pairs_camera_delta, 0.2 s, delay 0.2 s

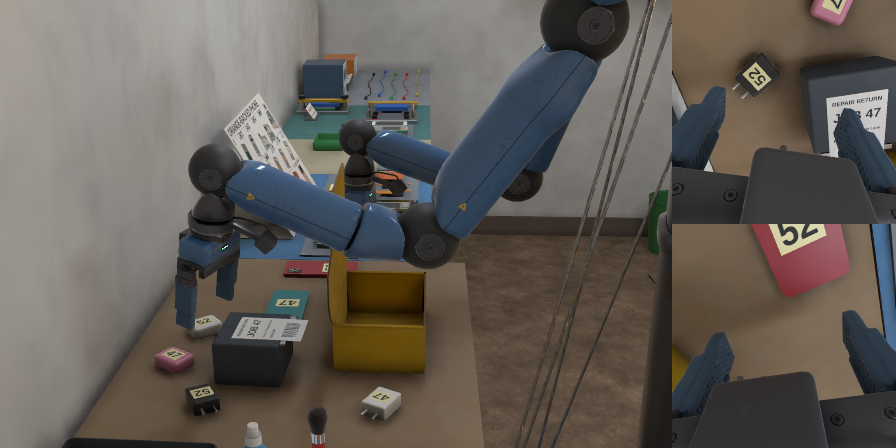R 48 40 1745, 2 94 34, 29 -33 90, 94. L -199 123 1300, -12 90 43, 45 -33 83, 94. Base. Camera 715, -2 -94 -34

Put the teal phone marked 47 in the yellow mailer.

R: position x=+1 y=-1 z=+0 rotation rx=+0.0 ry=+0.0 rz=+0.1 | L: position x=+1 y=-1 z=+0 rotation rx=+0.0 ry=+0.0 rz=+0.1 | base forward=+10 left=+2 turn_left=-0.6
